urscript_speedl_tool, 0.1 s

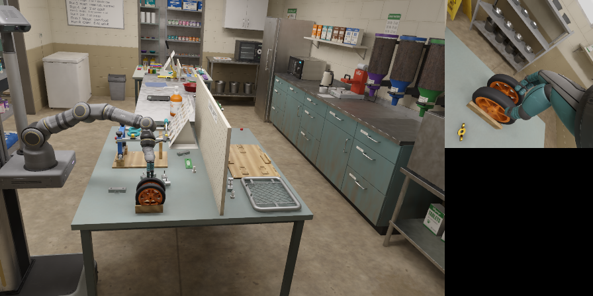R -267 670 1266, 0 100 0, 18 0 -98, 40, tips 13 13 104, 18 65 105, 4 66 105. Base. Camera 831, 3 38 92, 100 -8 0

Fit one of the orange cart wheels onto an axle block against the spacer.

speedl(in_tool([-0.004, -0.002, 0.069, 0.00, 0.00, 0.00]), a=5)
rq_move(128)
set_thumb([0.000, 0.000, 0.000])
set_index([0.000, 0.000, 0.000])
set_middle([0.000, 0.000, 0.000])
set_base([0.000, 0.000, 0.00])
